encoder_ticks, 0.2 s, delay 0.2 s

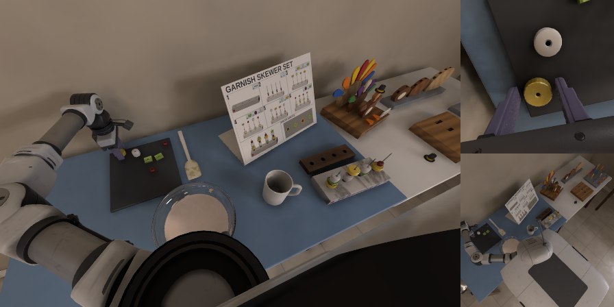R joints -54 89 97 72 89 83 75, 829 198 26, -1 1 -100, -100 4 1, 47. Torso joints 681. Base. Head -22 52. Camera 240 -28 606, 57 -23 -79, -38 -93 0
1433,3066,3156,2865,3056,2996,2898,47,681,0,0,2048,1797,2640

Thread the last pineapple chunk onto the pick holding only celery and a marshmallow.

1433,3066,3156,2865,3056,2996,2898,41,681,0,0,2048,1797,2640
